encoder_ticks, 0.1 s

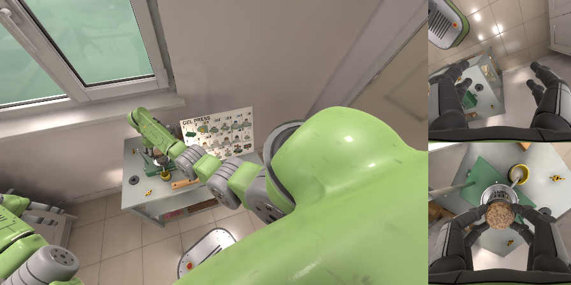R joints -12 38 14 46 138 122 41, 638 -80 149, 0 0 -100, -32 95 0, 39, tips 18 -27 146, 18 27 146, -18 27 146, -18 -27 146. L joints 20 15 57 43 116 153 -38, 558 375 257, 0 0 -100, 69 73 0, 107, tips 18 62 147, 18 -61 147, -18 -62 147, -18 62 146. Torso joints 770. Base. Camera 93 -44 848, 47 -36 -81, -61 -79 0
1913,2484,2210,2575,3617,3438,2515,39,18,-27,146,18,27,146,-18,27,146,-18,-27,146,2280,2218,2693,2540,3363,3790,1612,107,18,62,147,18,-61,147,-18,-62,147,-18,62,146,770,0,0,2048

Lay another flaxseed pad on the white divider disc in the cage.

1913,2487,2207,2573,3618,3436,2516,24,19,-19,144,19,16,143,-17,16,143,-17,-16,143,2280,2218,2693,2540,3363,3790,1612,108,18,63,147,18,-62,147,-18,-62,147,-18,62,146,770,0,0,2048
